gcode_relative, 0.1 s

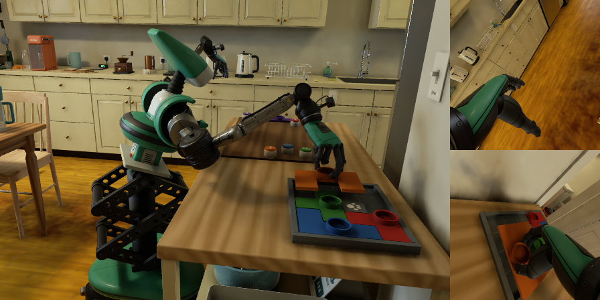R 416 -684 936, 1 -1 -100, 20 -98 1, 46, tips 16 14 124, 24 76 125, 6 75 125, -10 43 56, -22 42 51. L 510 510 1058, 0 0 -100, -87 -49 0, 96, tips 15 12 123, 21 -106 124, 4 -106 125, -12 -107 122, -28 -104 102. Base. Camera -160 -1423 1284, 33 89 -32, 94 -34 2

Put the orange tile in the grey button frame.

T1 G91 G1 X0.1 Y1.9 Z-2.0 A-0.3 B0.9 C0.5 S31.4
